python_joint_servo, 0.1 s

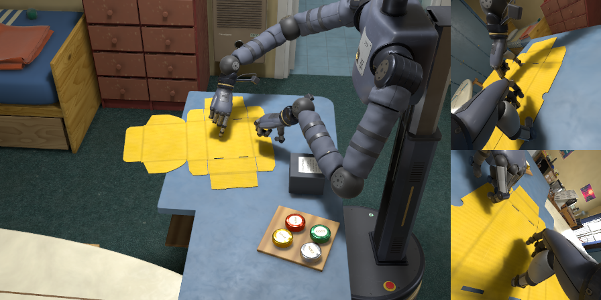R joints 57 31 -73 80 85 -50 -55, 577 -68 29, 21 0 -98, 5 100 1, 54, tips 15 -1 125, 16 94 126, 6 44 74, -10 40 66, -21 39 59. L joints 24 28 -64 122 6 -71 43, 409 4 30, 11 -6 -99, -86 49 -13, 29, tips 16 -16 107, 16 -77 107, 6 -43 75, -10 -40 66, -22 -39 59. Torso joints 749. Base. Camera 511 1544 1236, 3 -77 -63, -100 -2 -2
right.servo_j([0.991, 0.546, -1.267, 1.389, 1.477, -0.870, -0.958])
right.gripper.move(0.054)
right.move_thumb(0.015, -0.001, 0.125)
right.move_index(0.016, 0.094, 0.126)
right.move_middle(0.006, 0.044, 0.074)
right.move_ring(-0.010, 0.040, 0.066)
right.move_little(-0.021, 0.039, 0.059)
left.servo_j([0.416, 0.496, -1.109, 2.130, 0.097, -1.239, 0.754])
left.gripper.move(0.029)
left.move_thumb(0.016, -0.016, 0.107)
left.move_index(0.016, -0.077, 0.107)
left.move_middle(0.006, -0.043, 0.075)
left.move_ring(-0.010, -0.040, 0.066)
left.move_little(-0.022, -0.039, 0.059)
torso.move(0.749)
base.move(0.000, 0.000, 0.000)

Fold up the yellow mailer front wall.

right.servo_j([0.974, 0.537, -1.268, 1.368, 1.476, -0.856, -0.979])
right.gripper.move(0.028)
right.move_thumb(0.016, 0.012, 0.125)
right.move_index(0.016, 0.081, 0.126)
right.move_middle(0.007, 0.044, 0.073)
right.move_ring(-0.010, 0.040, 0.065)
right.move_little(-0.021, 0.039, 0.058)
left.servo_j([0.407, 0.498, -1.112, 2.117, 0.089, -1.222, 0.756])
left.gripper.move(0.028)
left.move_thumb(0.016, -0.016, 0.106)
left.move_middle(0.006, -0.043, 0.074)
left.move_little(-0.021, -0.039, 0.059)
